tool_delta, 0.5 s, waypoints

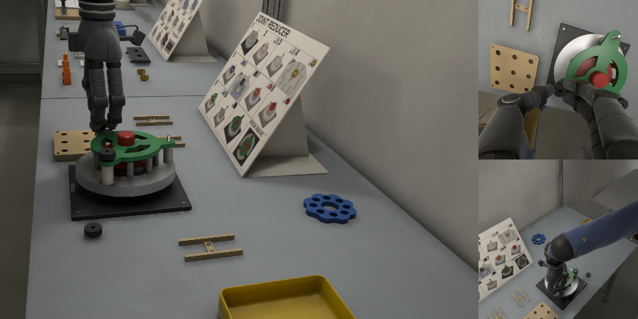R -231 331 887, 0 100 0, 50 0 -87, 15, tips 0 -19 177, 15 18 178, -15 19 178. Base. Camera 450, 3 41 91, 100 -8 0

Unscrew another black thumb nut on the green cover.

R498502498500500394485t500508497i500493498m500494499 B500500500
